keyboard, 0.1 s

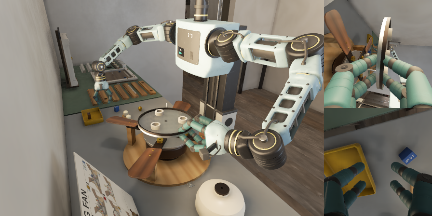R -372 558 1190, 4 99 -12, 98 -1 20, 43, tips 19 -30 131, 19 30 131, -19 30 131, -19 -30 131. L 67 334 505, -71 23 67, -17 -97 16, 0, tips 18 10 129, 19 -5 130, -19 -7 129, -19 9 130. Base. Camera 631, 0 46 89, 100 1 0

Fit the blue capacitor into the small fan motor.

R> d6 f1 w7 k1 q8 l1
